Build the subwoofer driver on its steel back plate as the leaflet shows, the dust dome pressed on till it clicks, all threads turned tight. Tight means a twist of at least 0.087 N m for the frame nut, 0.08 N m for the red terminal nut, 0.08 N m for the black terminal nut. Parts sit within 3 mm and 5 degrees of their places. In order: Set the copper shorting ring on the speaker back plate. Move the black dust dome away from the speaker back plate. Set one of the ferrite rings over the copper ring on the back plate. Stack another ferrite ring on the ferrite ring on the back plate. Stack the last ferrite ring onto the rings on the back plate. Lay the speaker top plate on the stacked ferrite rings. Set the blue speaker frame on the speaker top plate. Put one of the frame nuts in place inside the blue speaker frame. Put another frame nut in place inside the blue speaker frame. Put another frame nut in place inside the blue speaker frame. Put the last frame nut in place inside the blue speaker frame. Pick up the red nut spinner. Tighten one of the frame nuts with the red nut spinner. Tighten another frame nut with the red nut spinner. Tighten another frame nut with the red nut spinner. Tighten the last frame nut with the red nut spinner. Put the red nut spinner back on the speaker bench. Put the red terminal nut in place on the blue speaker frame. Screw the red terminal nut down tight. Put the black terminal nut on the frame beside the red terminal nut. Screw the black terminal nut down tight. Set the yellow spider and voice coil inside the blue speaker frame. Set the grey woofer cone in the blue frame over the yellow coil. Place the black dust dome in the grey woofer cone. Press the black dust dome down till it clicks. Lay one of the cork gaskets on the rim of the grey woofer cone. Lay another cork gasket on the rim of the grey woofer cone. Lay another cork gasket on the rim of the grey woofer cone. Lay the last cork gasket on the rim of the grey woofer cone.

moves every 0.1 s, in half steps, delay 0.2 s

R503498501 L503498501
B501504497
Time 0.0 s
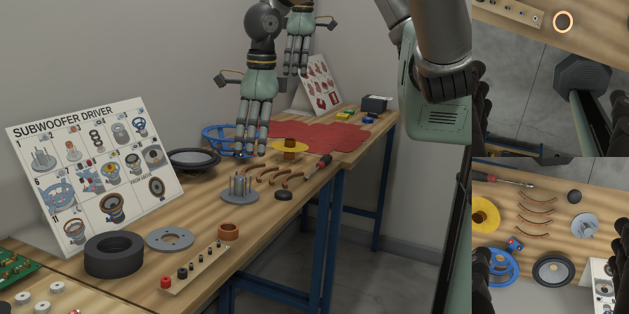C519 R544548570500600501476501403126t500425645i523574647m500574647r477574647e595467628 L512573481500600501525499597126t500576645i523426647m500426647r477426647e566481429

B504513491
R502500499 B509526482
B513538473
B516547467
B518552463
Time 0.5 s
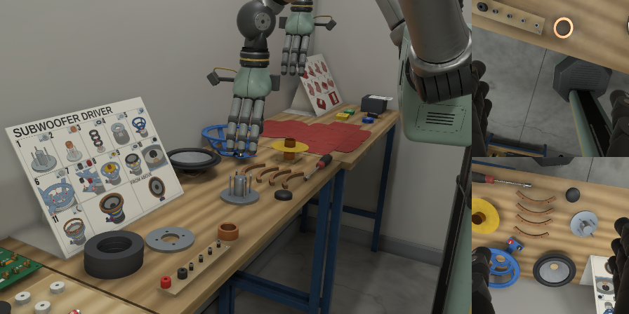C519 R541548567500600500471500404126t500425645i523574647m500574647r477574647e594467621 L505573480499600500530500595126t500576645i523426647m500426647r477426647e554481424

B519555461
B519553461
B517549464
B514541470
B510532477
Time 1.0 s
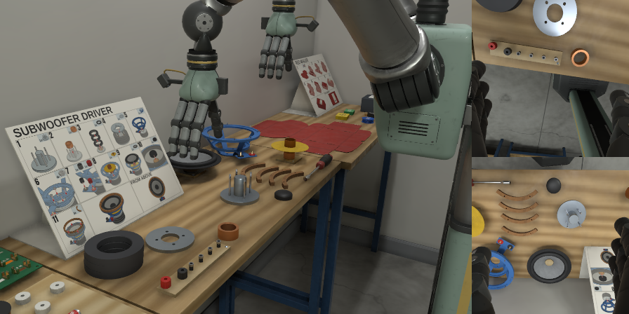C519 R528548555500600501457501409126t500425645i523574647m500574647r477574647e589467602 L479574473500600501543499590126t500576645i523426647m500426647r477426647e521481413

B507521485
B503509493
R508498504
hold
hold
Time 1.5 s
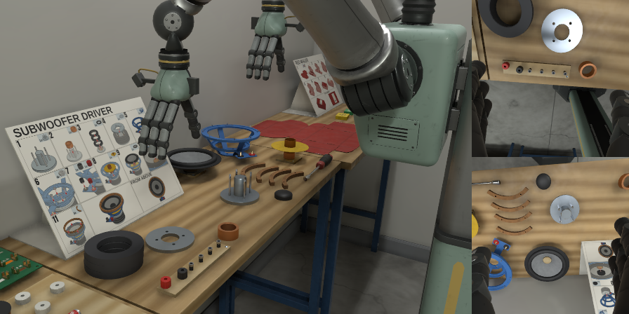C519 R523548552500600501453501412126t500425645i523574647m500574647r477574647e588467596 L471574473500600501548499588126t500576645i523426647m500426647r477426647e510481410

hold
hold
hold
hold
hold
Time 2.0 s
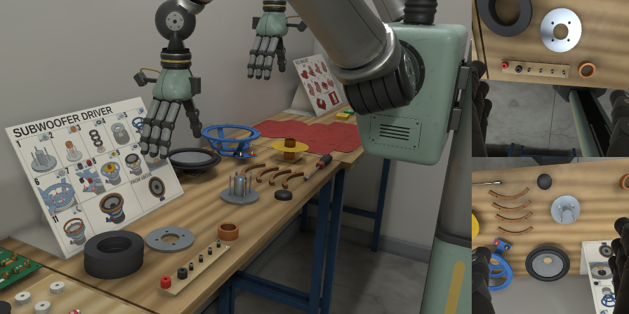C519 R523548552500600501453501412126t500425645i523574647m500574647r477574647e587467596 L471574473500600501548499588126t500576645i523426647m500426647r477426647e510481410

L505496503
R503488501e497490499 L503488501e497490503
R502472499e495474497 L502472499e497474503
R502460499e497462499 L502458499e497460503
R504458501e497458499 L504456501e497456505
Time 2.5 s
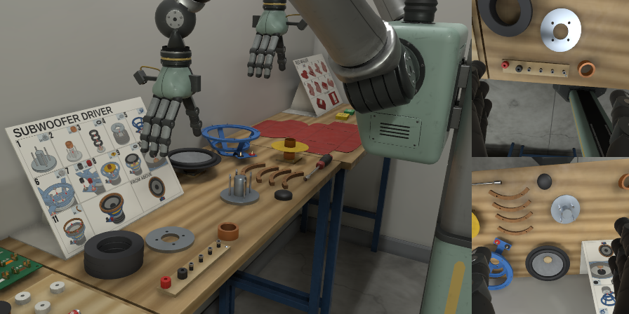C519 R524545552500600501453501412126t500425645i523574647m500574647r477574647e587464595 L471571473500600501548499588126t500576645i523426647m500426647r477426647e510479410

R504464501e496464501 L504464501e497462503
R504476501e496478501 L503476501e497476503
L503492501
hold
hold
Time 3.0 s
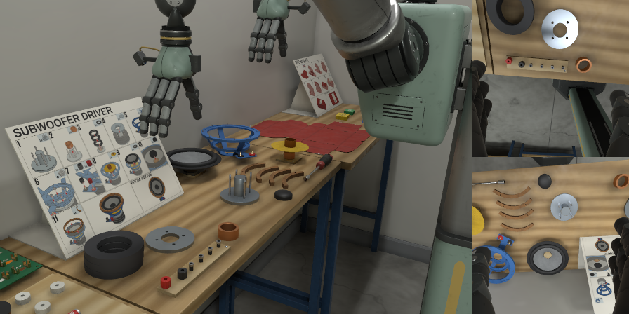C519 R524538552500600501453501412126t500425645i523574647m500574647r477574647e587457596 L471563473500600501548499588126t500576645i523426647m500426647r477426647e510471410

hold
hold
Li500498499r500498499
Li500491496r500491496
Li500483491r500483491
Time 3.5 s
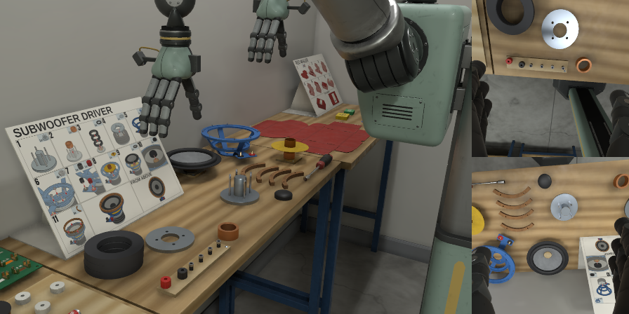C519 R524538552500600501453501412126t500425645i523574647m500574647r477574647e587457595 L471563473500600501548499588126t500576645i523426646m500426647r477426646e510471410

Li500481489r500481489
Li500480487r500480487
Li500486490r500486490
hold
hold
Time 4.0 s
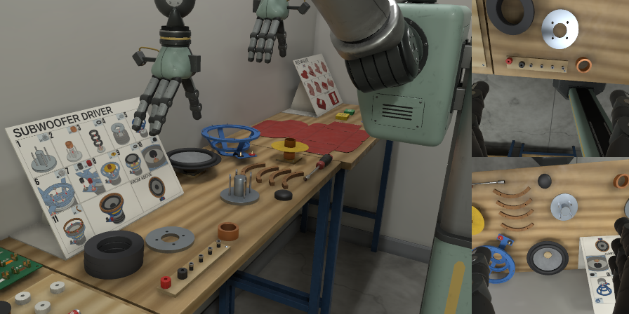C519 R524538552500600501453501412126t500425645i523574647m500574647r477574647e587457595 L471563473500600501548499588126t500576645i523400632m500426647r477400632e510471410

Li500498498r500498498
hold
L504498499500498500500
L502496493500494500500
L500496487503488501500
L499496484503484501500e508502487
L499494479503480501500e510500486
